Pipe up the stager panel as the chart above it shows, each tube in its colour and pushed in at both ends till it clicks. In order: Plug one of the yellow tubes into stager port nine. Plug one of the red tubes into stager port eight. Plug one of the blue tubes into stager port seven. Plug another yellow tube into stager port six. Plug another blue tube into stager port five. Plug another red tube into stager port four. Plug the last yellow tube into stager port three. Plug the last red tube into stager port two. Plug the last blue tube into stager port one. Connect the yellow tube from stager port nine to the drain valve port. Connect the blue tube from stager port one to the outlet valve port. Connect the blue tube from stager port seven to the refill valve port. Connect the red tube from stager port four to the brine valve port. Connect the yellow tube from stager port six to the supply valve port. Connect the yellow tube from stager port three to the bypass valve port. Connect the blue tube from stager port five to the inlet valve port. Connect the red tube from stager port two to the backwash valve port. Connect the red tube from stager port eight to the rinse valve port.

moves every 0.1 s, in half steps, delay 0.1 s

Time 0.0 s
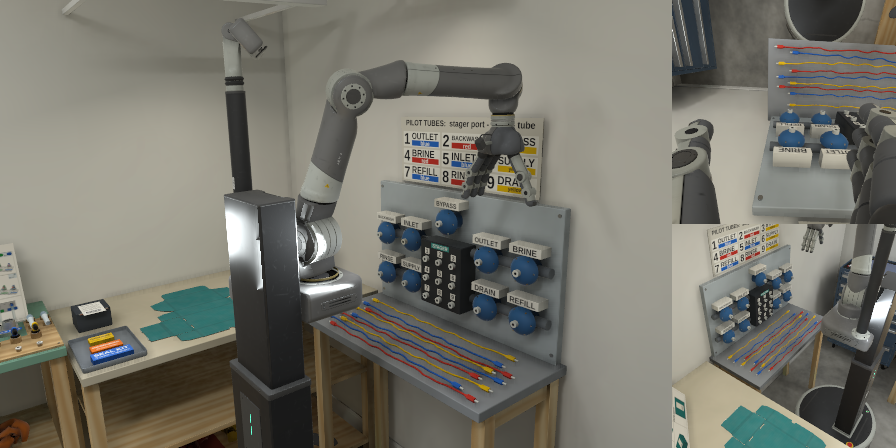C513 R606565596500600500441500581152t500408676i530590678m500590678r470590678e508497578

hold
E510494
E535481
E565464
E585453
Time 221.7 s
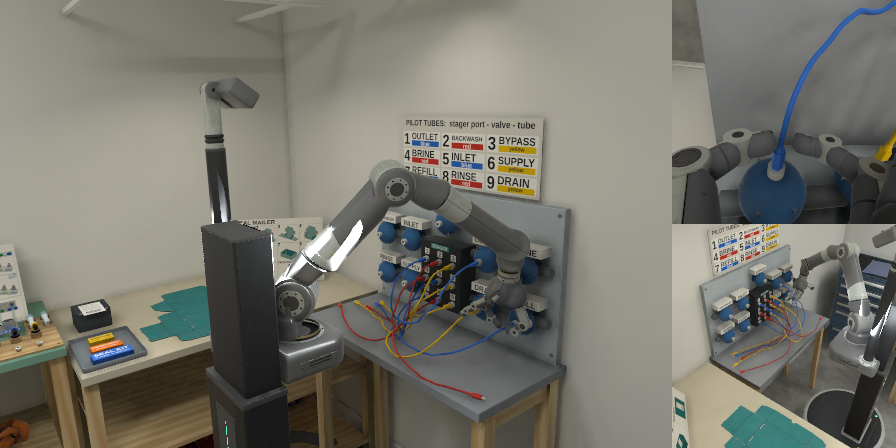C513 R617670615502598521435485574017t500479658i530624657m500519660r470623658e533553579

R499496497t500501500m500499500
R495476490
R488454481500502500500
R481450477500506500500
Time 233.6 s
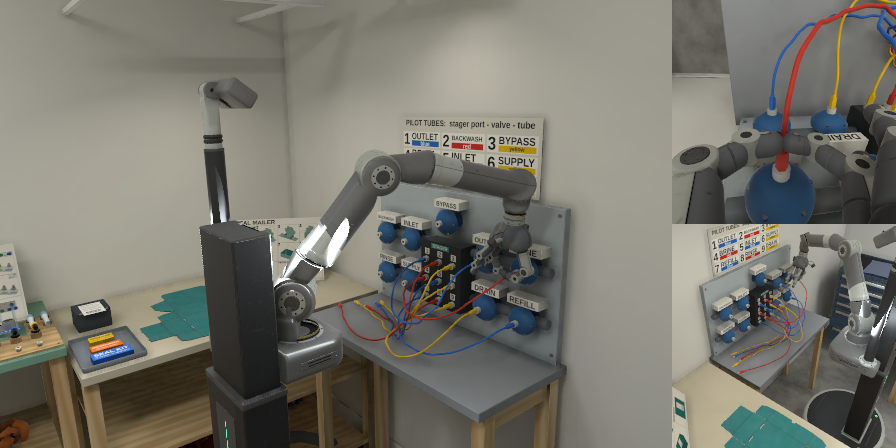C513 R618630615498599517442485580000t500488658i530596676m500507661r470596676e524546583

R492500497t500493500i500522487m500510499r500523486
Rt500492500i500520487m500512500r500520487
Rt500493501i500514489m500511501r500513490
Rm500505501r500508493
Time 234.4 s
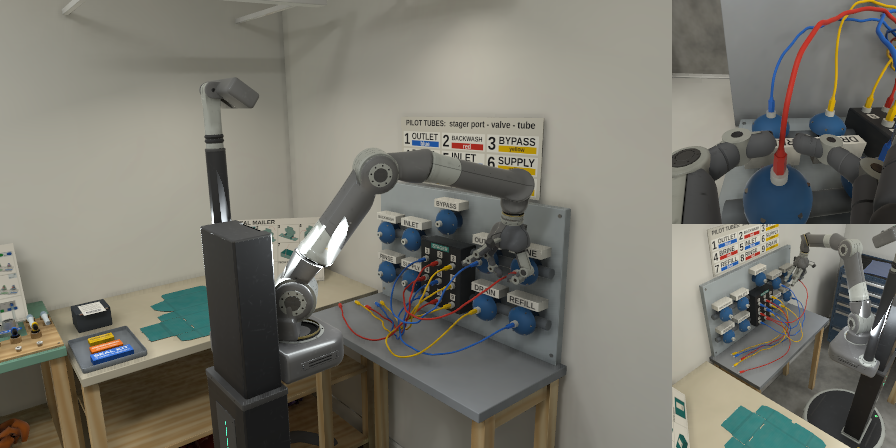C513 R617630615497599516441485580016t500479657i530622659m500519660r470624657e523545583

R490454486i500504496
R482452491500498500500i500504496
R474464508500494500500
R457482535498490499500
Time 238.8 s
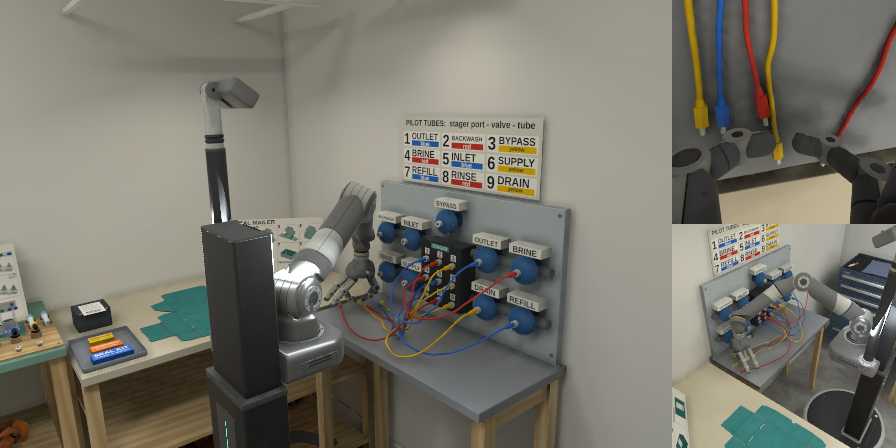C513 R515697743494600502408495460015t500480657i530624657m500518660r470624657e513581655

R502532504
R500516500
R501504498t500500501
hold
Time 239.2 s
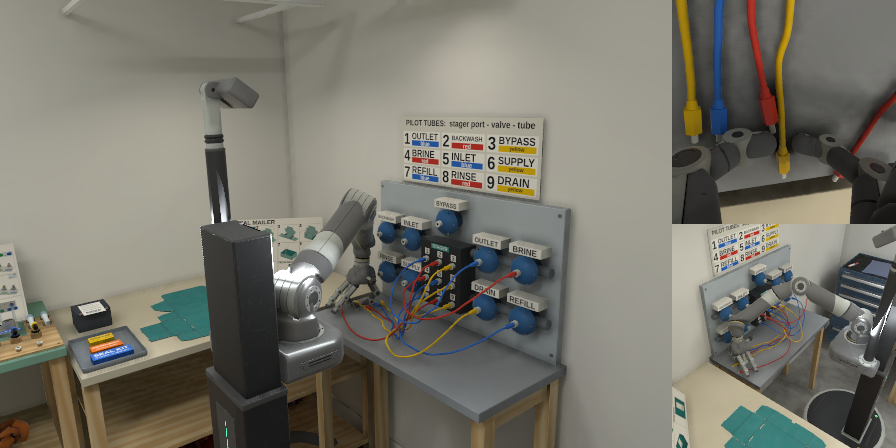C513 R515701744494600503408496460015t500480657i530624657m500518660r470624657e513584656

hold
R498504499t500504501m500495500
hold
R497504501m500495500
Rt500503501m500495500
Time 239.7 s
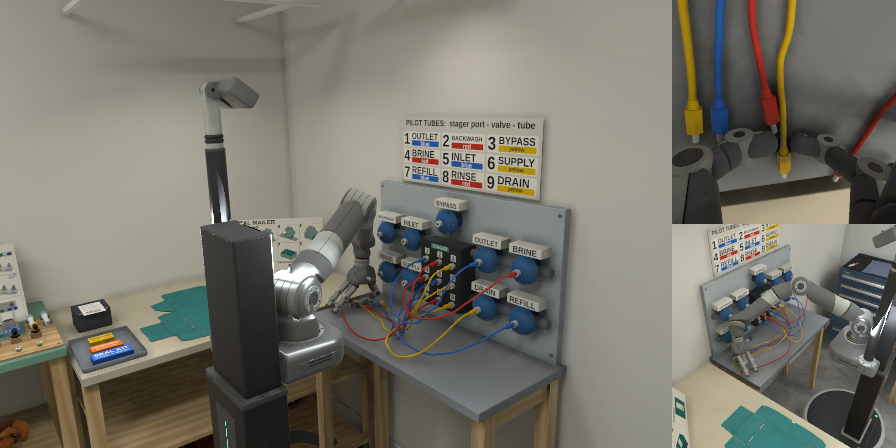C513 R515701744495600503408496460008t500483657i530624657m500515660r470624657e513584656

Rt500503501m500495500
Rm500495500
Rt500503501m500495500
Rt500504501m500495500
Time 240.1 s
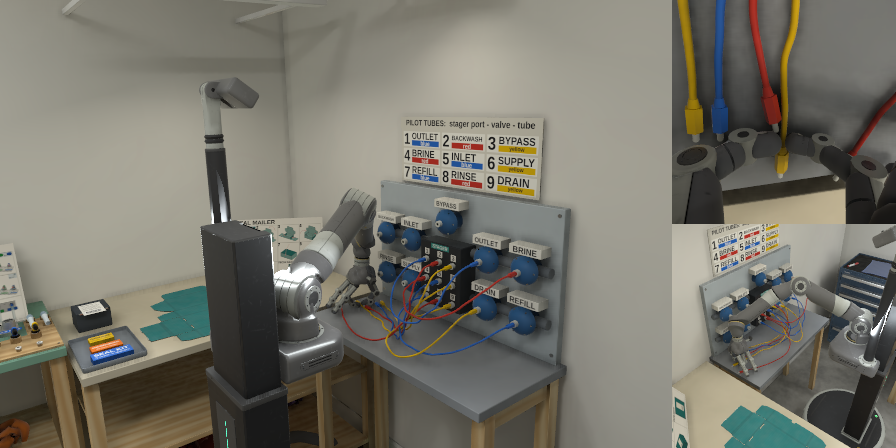C513 R515701744495600503408496460002t500485658i530624657m500511660r470624657e513584656

Rt500504500m500494499
Rt500502499m500495498
Rt500507496i500495504m500487493r500496503
R499508497t500511493i500493506m500480487r500494505
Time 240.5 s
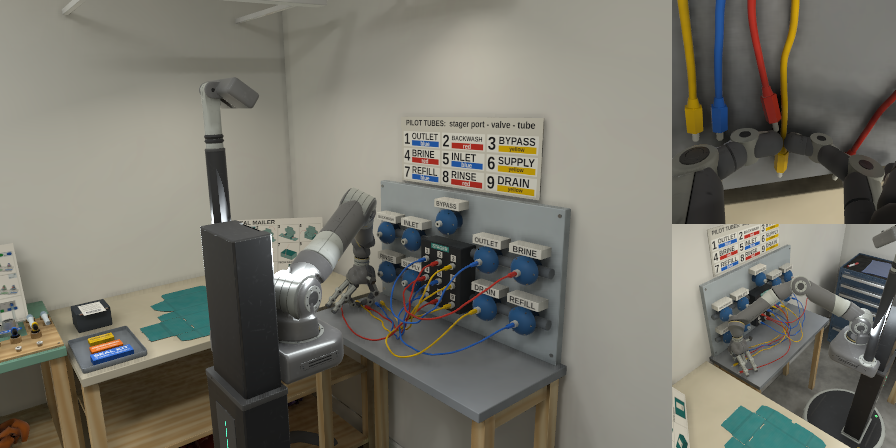C513 R515701744495600503408496460000t500486658i530624657m500510661r470624657e513583656

Rt500513492i500492506m500479486r500492506
Ri500492506r500492506
Ri500492506r500492506
Ri500492505r500492505
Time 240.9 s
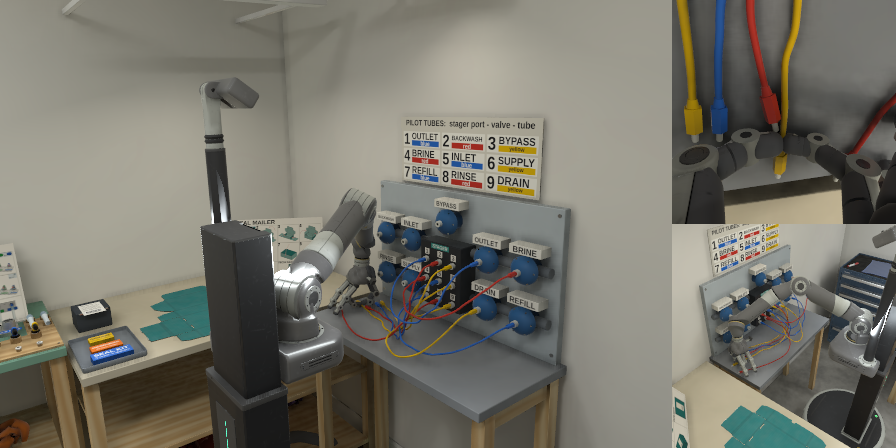C513 R515701744495600503408496460000t500488657i530616663m500506659r470616664e513584656

Ri500492505r500492505
Ri500492505r500492505
Ri500492505m500481488r500493504
Ri500492505r500493504
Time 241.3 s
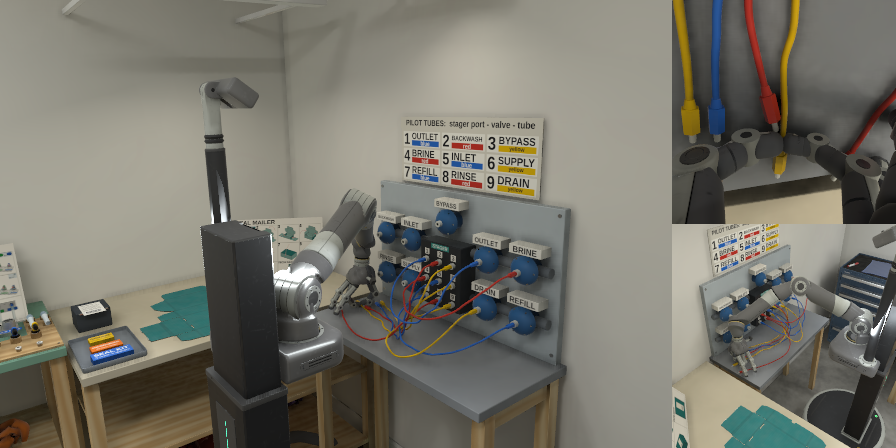C513 R515701744494600502408495460000t500488657i530613665m500506659r470610667e513584656

R502494501i500492505r500493504
R502468501i500492505
R493442496500504500500t500512493i500492505r500495503
R472428488497512505500i500493504r500495503
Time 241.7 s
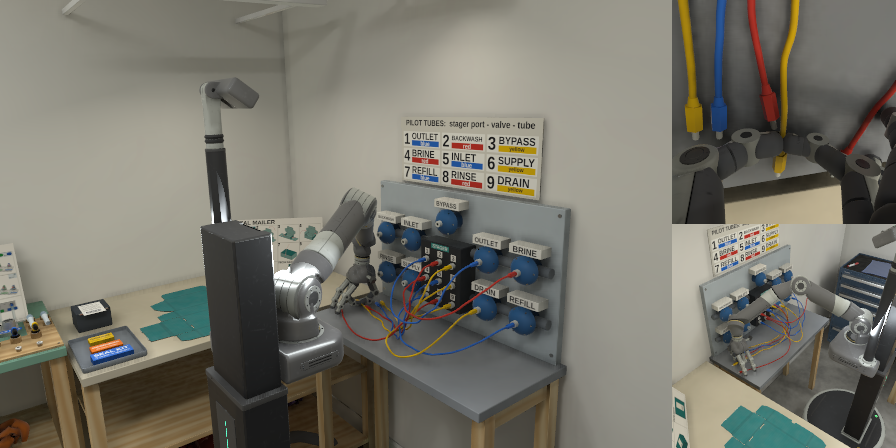C513 R515697744494600502408495461000t500488657i530606670m500506659r470603671e513580654

R462430481495522509500i500493504r500495503
R470438477496532510500i500493504m500481487r500495503
R488444469499536509500i500494503r500495503
R507446466500536507500
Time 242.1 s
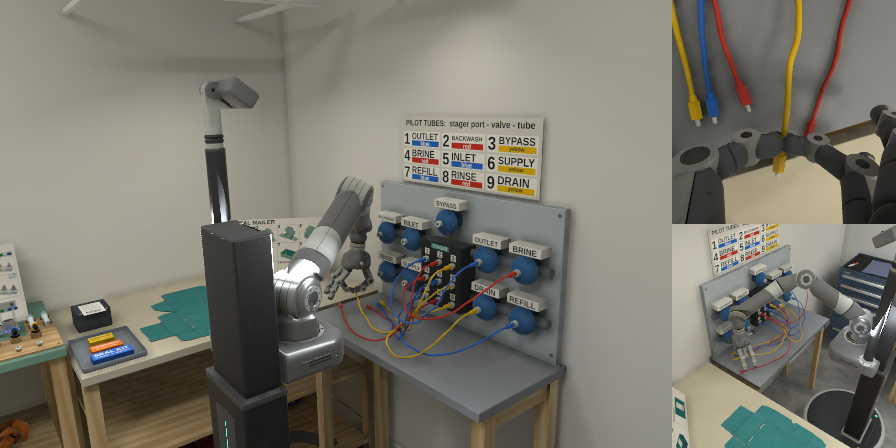C513 R508682739488599502403489479000t500488657i530598674m500506659r470598675e511569647

R518450467500536507500
R524456468501536506500
R527462465503538502500i500499501
R527470465504538500500
